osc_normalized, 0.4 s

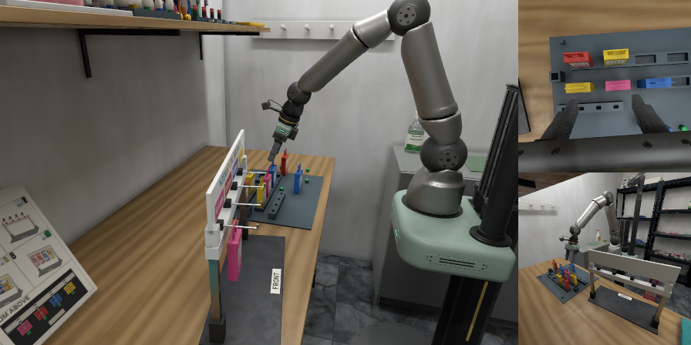R 541 -82 190, 34 0 -94, 2 -100 1, 72. Base. Camera 306 994 573, 24 -89 -38, -96 -26 1

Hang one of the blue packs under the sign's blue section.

[-0.003, -0.513, -0.236, 0.008, -0.046, -0.021, -0.30, 0.000, 0.000, 0.000]
